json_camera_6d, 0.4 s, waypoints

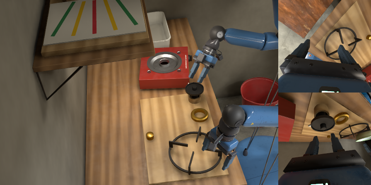R 264 -68 1769, -41 89 18, 68 44 -59, 42. L 283 238 1413, -13 72 68, -61 -60 52, 94. Base. Camera 1291, -10 -74 -66
{"right": {"position": [0.264, -0.068, 1.769], "rotation": [0.610, 0.124, 0.783, 0.676, 0.436, -0.595], "gripper": 0.042}, "left": {"position": [0.283, 0.238, 1.413], "rotation": [-0.779, 0.351, -0.520, -0.614, -0.597, 0.517], "gripper": 0.094}, "base": [0.000, 0.000, 0.000]}

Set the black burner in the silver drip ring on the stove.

{"right": {"position": [0.259, -0.030, 1.790], "rotation": [0.612, 0.124, 0.781, 0.674, 0.434, -0.598], "gripper": 0.042}, "left": {"position": [0.283, 0.238, 1.413], "rotation": [-0.779, 0.351, -0.520, -0.614, -0.597, 0.517], "gripper": 0.094}, "base": [0.000, 0.000, 0.000]}
